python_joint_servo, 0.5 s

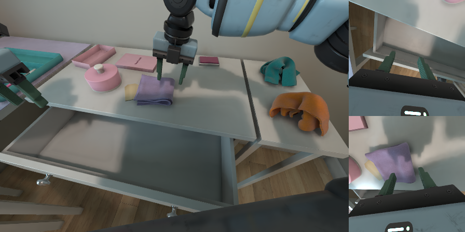R joints 142 19 -96 79 107 -84 75, 588 -46 893, 4 15 -99, -25 -96 -16, 60. L joints 136 57 -80 101 -80 108 -147, 511 324 916, -3 1 -100, -24 -97 -1, 60. Torso joints 254. Base. Head -8 52. Camera 234 -10 1146, 61 -9 -79, -14 -99 0
right.servo_j([2.485, 0.327, -1.669, 1.387, 1.874, -1.459, 1.306])
right.gripper.move(0.060)
left.servo_j([2.381, 0.988, -1.402, 1.769, -1.398, 1.888, -2.567])
left.gripper.move(0.060)
torso.move(0.254)
base.move(0.000, 0.000, 0.000)
head.move(-0.139, 0.910)

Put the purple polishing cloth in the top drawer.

right.servo_j([2.447, 0.307, -1.683, 1.386, 1.843, -1.421, 1.320])
left.servo_j([2.388, 0.836, -1.428, 1.551, -1.451, 1.864, -2.602])
